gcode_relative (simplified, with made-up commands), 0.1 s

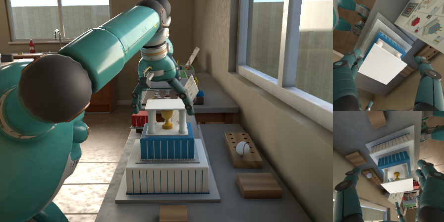R 406 -190 284, 14 33 -93, -92 40 0, 126, tips 0 -72 145, 12 71 147, -12 71 147. L 423 44 307, 1 -1 -100, 90 44 0, 119, tips 0 69 146, 12 -68 147, -12 -67 147. Base. Camera 342 -928 474, 10 96 -26, 99 -10 -2

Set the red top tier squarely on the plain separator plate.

T1 G91 G1 X0.0 Y0.0 Z0.0 A0.0 B0.0 C0.0 S125.6
T2 G91 G1 X-3.1 Y23.3 Z-0.6 A0.0 B0.2 C-2.0 S115.3
T2 M100 (thumb) 0.0 -3.3 2.6
T2 M100 (index) 0.0 5.2 0.9
T2 M100 (middle) 0.0 5.0 1.0
